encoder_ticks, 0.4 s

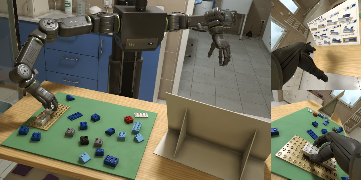R joints 91 81 -120 60 147 -74 -85, 395 -538 51, -19 17 -97, 64 77 1, 26, tips 13 20 105, 20 58 105, 5 58 105, -9 36 47, -18 35 43. L joints 110 52 -91 109 76 -80 58, 542 190 303, 0 0 -100, -100 0 0, 81, tips 13 10 103, 18 -89 104, 3 -90 105, -11 -90 102, -24 -88 86. Torso joints 706. Base. Camera 1501 -614 742, -81 35 -47, 35 93 9
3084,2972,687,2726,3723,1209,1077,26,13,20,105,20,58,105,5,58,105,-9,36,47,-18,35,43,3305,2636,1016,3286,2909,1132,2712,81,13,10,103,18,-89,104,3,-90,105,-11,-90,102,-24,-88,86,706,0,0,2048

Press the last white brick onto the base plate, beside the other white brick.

3061,2953,693,2700,3733,1188,1039,11,16,51,92,18,40,99,4,44,99,-9,36,47,-18,35,43,3306,2636,1017,3285,2911,1131,2712,81,13,10,103,18,-89,104,3,-90,105,-11,-90,102,-24,-88,86,705,0,0,2048
